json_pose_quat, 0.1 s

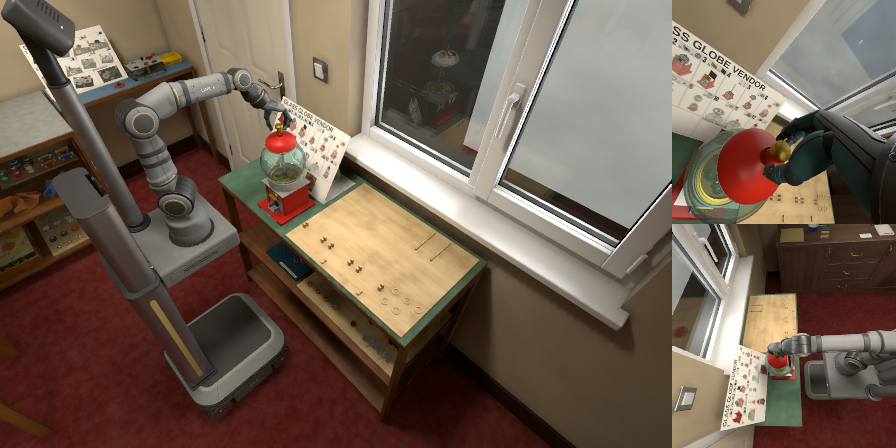R 456 1 1178, -3 1 -100, 91 -41 -3, 33, tips 13 17 104, 20 62 105, 5 62 106. Base. Camera -182 -959 1920, 47 49 -74, 73 -69 0
{"arm": {"position": [0.456, 0.001, 1.178], "rotation": [0.011, -0.841, -0.541, 0.012], "gripper": 0.033, "thumb": [0.013, 0.017, 0.104], "index": [0.020, 0.062, 0.105], "middle": [0.005, 0.062, 0.106]}, "base": [0.000, 0.000, 0.000]}

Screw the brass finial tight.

{"arm": {"position": [0.458, -0.001, 1.183], "rotation": [0.003, -0.628, -0.778, 0.001], "index": [0.020, 0.062, 0.106], "middle": [0.005, 0.062, 0.105]}}
